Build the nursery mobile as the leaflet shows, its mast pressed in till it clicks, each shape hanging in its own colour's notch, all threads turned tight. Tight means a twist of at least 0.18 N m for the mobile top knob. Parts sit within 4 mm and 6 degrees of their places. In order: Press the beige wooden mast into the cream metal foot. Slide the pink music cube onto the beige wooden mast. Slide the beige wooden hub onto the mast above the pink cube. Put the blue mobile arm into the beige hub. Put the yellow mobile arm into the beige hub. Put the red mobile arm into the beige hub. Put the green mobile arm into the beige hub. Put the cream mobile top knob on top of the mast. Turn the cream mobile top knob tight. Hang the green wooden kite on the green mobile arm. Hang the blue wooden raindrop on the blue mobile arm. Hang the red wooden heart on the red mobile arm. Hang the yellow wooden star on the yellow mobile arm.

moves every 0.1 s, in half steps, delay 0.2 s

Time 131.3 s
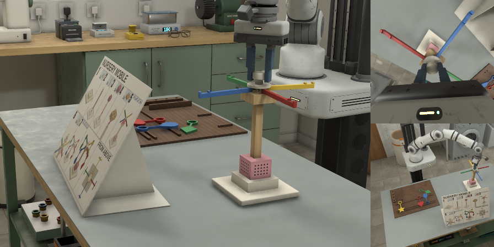C516 R545570583500600500420499560028e572495671

R500498500498604500500
R500498500498580500500
R500498500498554500500
R500498500498540500500
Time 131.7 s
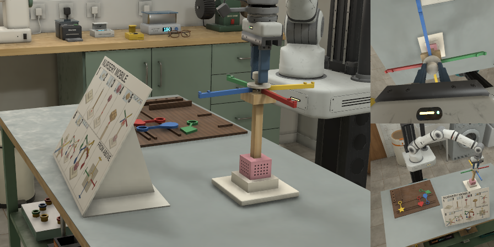C516 R545570583500600501485499599028e572495670

R500498500500536500500
R500498500500536500500
R500498500498536500500
R500498500498536500500
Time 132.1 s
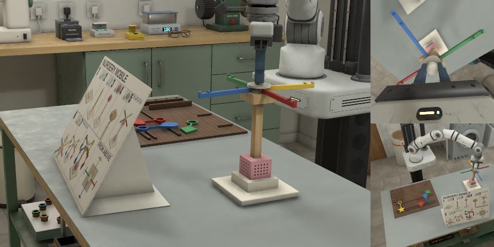C516 R545570583500600501516499599028e572495670

R500498500500536500500
R500498500500536500500
R500498500500536500500
R500498500500536500500
